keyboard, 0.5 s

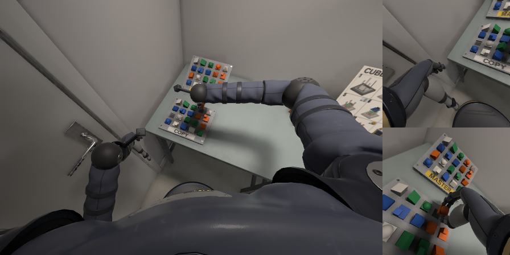R 55 585 459, 0 100 0, 36 0 93, 23, tips 15 28 124, 24 66 125, 6 66 125, -10 42 56, -22 42 51. L -204 560 209, 33 94 1, 52 -17 -84, 96, tips 15 12 123, 21 -106 124, 4 -106 125, -13 -107 122, -28 -104 102. Base. Camera 653, 0 88 48, 100 0 0

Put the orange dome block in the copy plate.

R> a1 f25 w1 x15
